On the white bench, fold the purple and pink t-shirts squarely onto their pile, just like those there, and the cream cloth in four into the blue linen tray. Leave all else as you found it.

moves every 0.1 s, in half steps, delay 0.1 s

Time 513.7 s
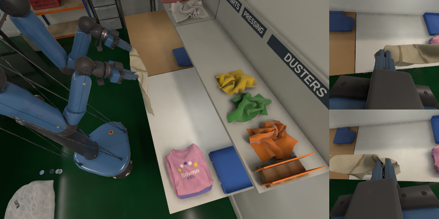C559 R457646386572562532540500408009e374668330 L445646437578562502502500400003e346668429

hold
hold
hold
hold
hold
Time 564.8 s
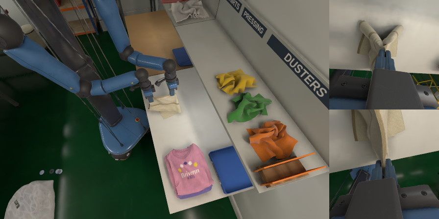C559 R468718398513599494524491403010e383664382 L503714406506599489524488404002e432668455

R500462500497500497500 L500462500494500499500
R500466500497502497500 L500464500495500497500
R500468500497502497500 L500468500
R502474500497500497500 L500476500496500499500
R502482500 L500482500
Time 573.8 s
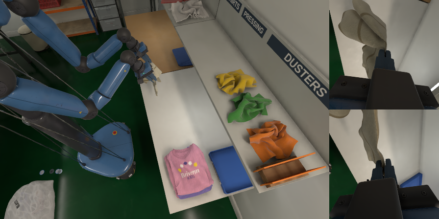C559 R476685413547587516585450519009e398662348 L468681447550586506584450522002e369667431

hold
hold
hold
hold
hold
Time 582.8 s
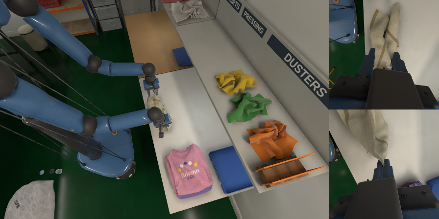C559 R493725356524595520594473518003e401665328 L470720411500600500598500517040e391659422

L470540538500520500500
L473544533500518500497
L476546529502518500500
L478548523502520500500
L481550520500514500500
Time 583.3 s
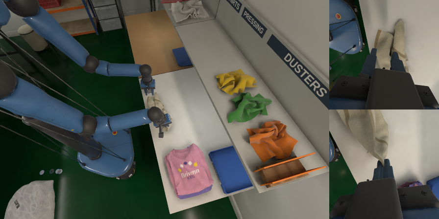C559 R493725356524595520594473518003e401665328 L463732421500600500600500499034e384662425

L483550518500508500500
L489548512500504500500
L493546504500502500500
L498536501
L500524502
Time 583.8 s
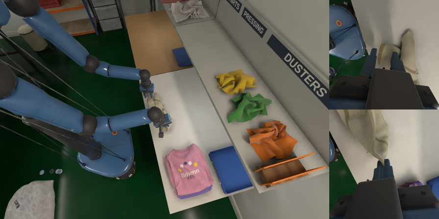C559 R493725356524595520594473518003e401665328 L459747425499600500600501491034e384662426

L500512500
hold
hold
hold
hold
L500502500
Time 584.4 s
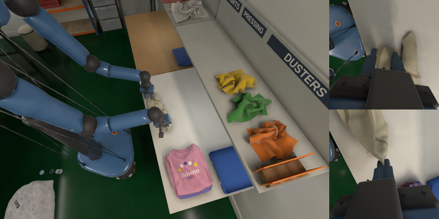C559 R493725356524595520594473518003e401665328 L459749425499600500600501491034e385662426

L500502500500500500492
hold
hold
hold
L500500500500500500493
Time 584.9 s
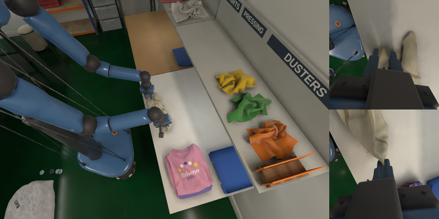C559 R493725356524595520594473518003e401665328 L459749425499600500600501491026e385662426

hold
L500500500500500500493
hold
L500500500500500500488
hold
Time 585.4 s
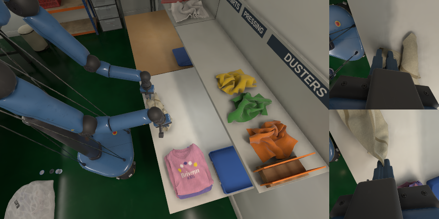C559 R493725356524595520594473518003e401665328 L459750425499600500600501491012e385661426

hold
hold
L498502500
hold
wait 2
R500494500 L499484504500498498500
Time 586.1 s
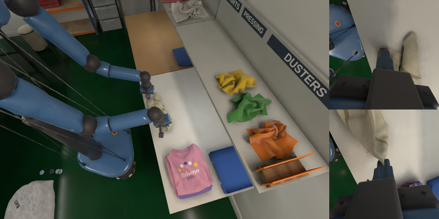C559 R493725356524595520594473518003e401665328 L459750425499600500600501491000e385661426

R500486502 L500468508499498496500
R500476502499500498500 L501452511498496493500
R501470502499500496500 L503440513498496493500
R501468502499500496500 L504436516498496491500
R503466503499502496500 L509436515498494491500
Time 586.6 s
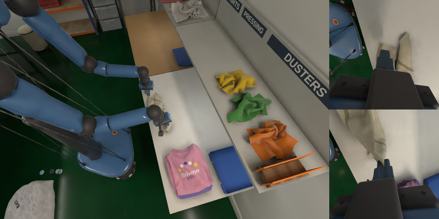C559 R494722356525595520594471518003e401665328 L460742427503600499600497494000e379664427

R506464501499502496500 L513438516498494491500
R508464502500500494500 L517438515499494487500
R509464504500500494500 L519438515499492487500
R511464505501500494500 L523438516499492487500
R513460505502500492500 L529438517498494485500
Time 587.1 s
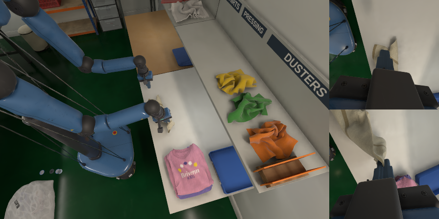C559 R495712357530594519593467518003e400665328 L463724431514599498599486499000e375665429

R514460503500502492500 L533438518498494485500
R516460504500502494500 L535438517500492485500
R519460507500500494500 L535440515499492487500
R519458507500500492500 L535442515499494487500
R519458505500500492500 L537442515498494485500
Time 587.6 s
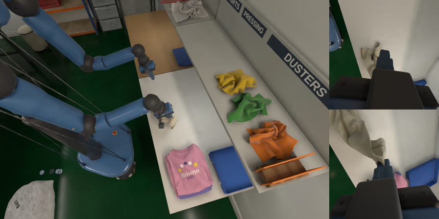C559 R500700358537591519590460517003e402664329 L472705436528596497596472507000e378664430

R519458505500500492500 L535442515498494485500
R521456505500502492500 L536440513500492484500
R523456506502502490500 L538442512500492484500
R523456506502500490500 L540444512498494483500
R526456504502500490500 L542444513498494483500
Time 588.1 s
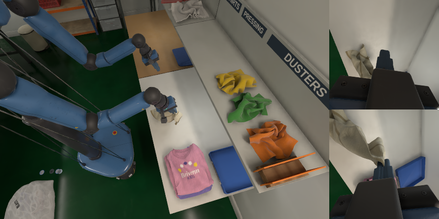C559 R505689360544588518587453516003e406663330 L482690440541591498590460513000e383662431

R528456505502500490500 L542446513500494484500
R527460507502500490500 L540448512500494485500
R525462506502502490500 L536454511499494487500
R519470505 L529466507500496490500
R514478503501500496500 L519476505500498492500
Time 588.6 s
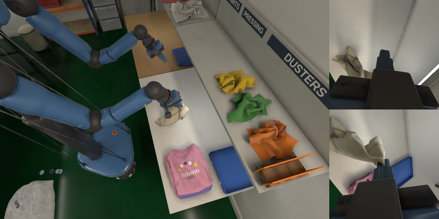C559 R513677361552583520582445514003e411661332 L494674443555584500582446520000e390659433

R506488501 L510488502
R500496500
hold
hold
hold
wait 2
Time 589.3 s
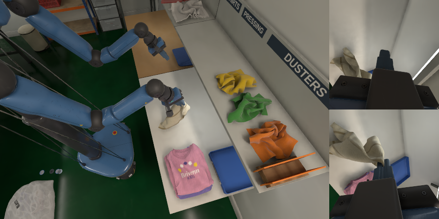C559 R515674362554582521581443514003e413660332 L497671444558581500580443520000e392658433

hold
hold
R496494499504506499500 L496498499496500499500
R494490500510512500500 L490500500492502500510
R489484501516518502500 L484502500487504501508
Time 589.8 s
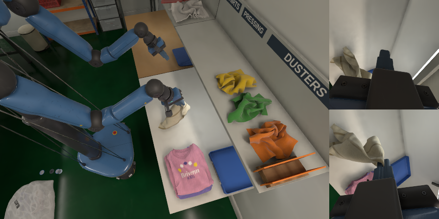C559 R514673362555581521581443510003e413660332 L497671444558581498580443521000e392658433

R487480503520524503500 L482502500485506502509
R487480503522526503500 L480500499483506504500
R487482503522526503500 L480500497481506503506
R485482502522526503500 L482502498481506501500
R485482502522524503500 L482502498483506502507
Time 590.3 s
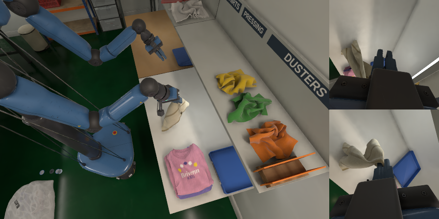C559 R511668362558578523582446480003e410661331 L492672443555581482582449526012e389659436

R487482503522524503500 L482502498483506504500
R487482503522526503500 L482504498483506504503
R487482503522526503500 L484504498483506504500
R486484505522526503500 L484502496481506503504
R486484505522526503500 L486502497481506501500
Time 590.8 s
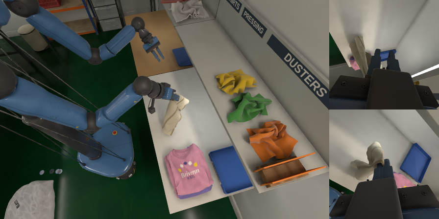C559 R507663363561575525574456450003e407663331 L487673443551579466585457529022e388659439

R486486505520526503500 L486504499483506502503
R487486503522526503500 L486504497483506504500
R487486503521524505500 L486502497483506502500
R486488505523522508500 L488504497485504500500
R486488505524520510500 L488504497488504499503
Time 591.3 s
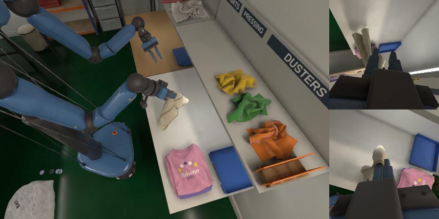C559 R504660365565572525560471426003e403664331 L483674442547573450588464531025e387659442

R488488505526518513500 L488504497490504498500
R488488505525518515500 L489504495490504498500
R486488505524520512500 L491504496488504499500
R486488505524520512500 L491504496488504499503
R486488505526518513500 L491504496490504498500
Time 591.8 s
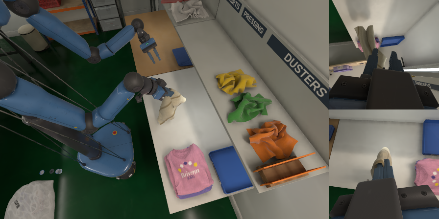C559 R500657366562573530546497412003e404664331 L480675441546566441589466531031e384660443

R486488505526518513500 L491506494490504498500
R486490505523520514500 L491506494488506499500
R488490507523520514500 L491506494488504499503
R488490507526518513500 L491506494490504498500
R486490507526518513500 L491506494490504498500
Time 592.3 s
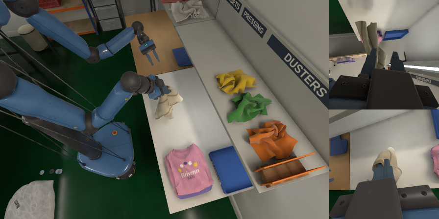C559 R497654368559572536528524407003e404664330 L478677439545559433589468531034e383661444

R486490507526520513500 L493504494488504499500
R486492507526520513500 L493506494488504499503
R486492505524518512500 L493506494490504498500
R488492505522518512500 L493506494490504498500
R493496504515512508500
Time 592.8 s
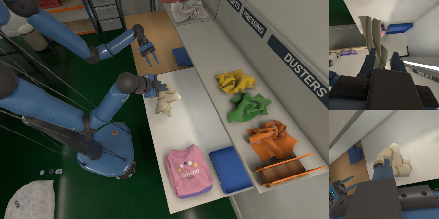C559 R493651370558569543507548413003e402664329 L476679438543551425590470531037e382661444

R498498501 L498500500
hold
hold
hold
R495496503511508505500 L497502497496502499500
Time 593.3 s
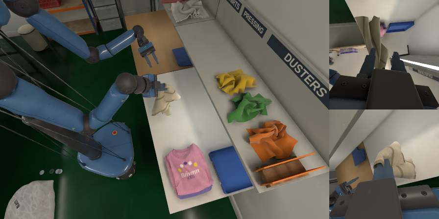C559 R492651370558569544503552415003e401665329 L476679438542549424590470531037e381661444

R488494505522516512500 L495504495490504500503
R486494507524520512500 L495504495488504499500
R488496507523520514500 L495504495488504497500
R488496507522514520500 L493504494490504500500
R488496505519510523500 L493504496489502501500
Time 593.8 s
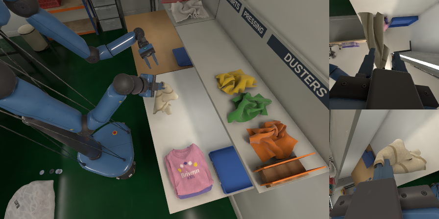C559 R490650372558566548484567427003e399665329 L475680436540542418591472530040e381661445

R490496506518510525500 L495504497489500503500
R488498505518510527500 L495504495487500503500
R488498507517510529500 L495504495487502501503
R488496507518508527500 L495504495489502501500
R488496505518508527500 L495502495489500501500
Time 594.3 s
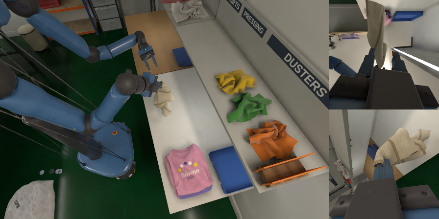C559 R487649374545570555460571443003e403664329 L473681435538533414592477532040e381661446

R488496505518510527500 L495504495489500501504
R488496507518510527500 L496504493487502503500
R488496507518508527500 L496502493487502503500
R488498505518508527500 L495504495489500501500
R488498505518510527500 L495504495489500501500
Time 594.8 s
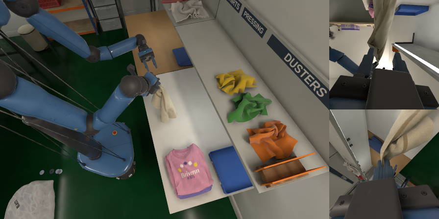C559 R483648375532569565437567460003e407663328 L472682433537524410593483534044e382661446

R488496507518510527500 L495504495489502501500
R488496507518508527500 L495502495489502501503
R488498507517508529500 L495502495487500503500
R488498507518508527500 L498502493487500503500
R490498506518510527500 L498504493489500501500
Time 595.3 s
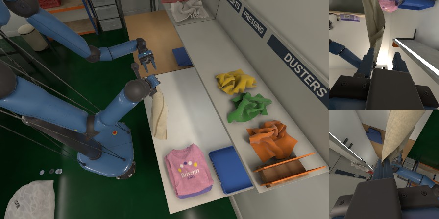C559 R480648378520564574418553477003e408662327 L471683432536514408593489535045e382661446

R490498506518510527500 L498502493489502501500
R488498507518508527500 L495502495489502501500
R488498507518508527500 L497502495487500501500
R490498508518510527500 L497504495487500503500
R488498505516510527500 L498502493489500503503
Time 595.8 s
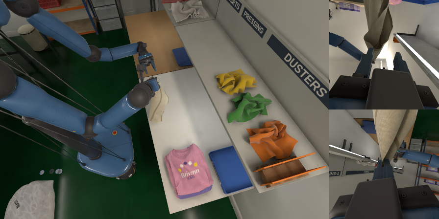C559 R477648380512554583406532492003e407663325 L470684430535504406594495535047e383660447

R490500506517508525500 L500502494491500502500
R490500506515508522500 L499502496491502502500
R493498504512506517500 L499500498492502500500
R495498503507504512500 L499500498494500500500
hold
